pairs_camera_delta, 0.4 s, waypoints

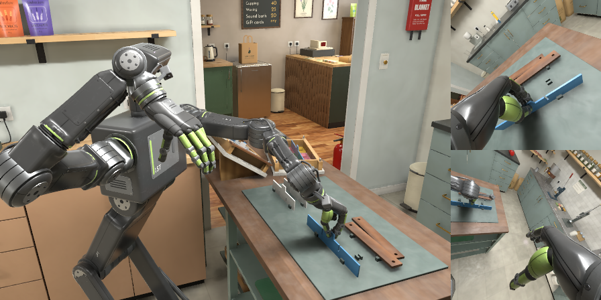R -84 23 751, 3 93 37, 91 13 -38, 96, tips 15 -12 123, 21 106 124, 4 106 125, -13 107 122, -28 104 102. L 319 250 1061, 3 93 36, -95 13 -27, 0, tips 15 -39 124, 23 -53 125, 5 -53 125, -10 -40 63, -21 -39 57. Base. Camera 687, -3 -93 -36

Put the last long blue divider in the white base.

R: position x=+0 y=+0 z=+0 rotation rx=-0.1 ry=+0.0 rz=+0.0 thumb thumb_x=+0 thumb_y=+0 thumb_z=+0 | L: position x=-1 y=-25 z=-10 thumb thumb_x=+2 thumb_y=-19 thumb_z=-8 index index_x=-2 index_y=+11 index_z=-5 middle middle_x=+0 middle_y=+9 middle_z=-5 ring ring_x=+0 ring_y=+0 ring_z=-4 little little_x=+0 little_y=+0 little_z=-3 | base forward=+0 left=+0 turn_left=+0.0
